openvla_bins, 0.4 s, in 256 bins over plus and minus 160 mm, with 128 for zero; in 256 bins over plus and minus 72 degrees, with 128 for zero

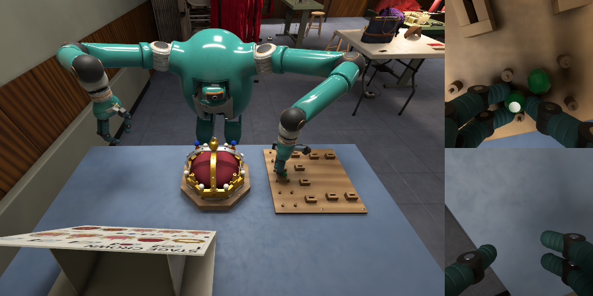R -358 -48 704, 2 71 70, -45 63 -63, 40, tips 0 -29 145, 12 28 146, -12 28 146. L 217 81 765, 2 71 70, -30 68 -67, 9, tips 0 13 145, 12 -16 146, -12 -11 146. Base. Camera 1421, -2 -72 -70

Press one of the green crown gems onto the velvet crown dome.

128 128 128 128 128 128 80 128 128 128 128 128 128 128 128 128 128 117 118 128 128 128 0 128 127 129 128 129 128 128 128 128 128 128 128
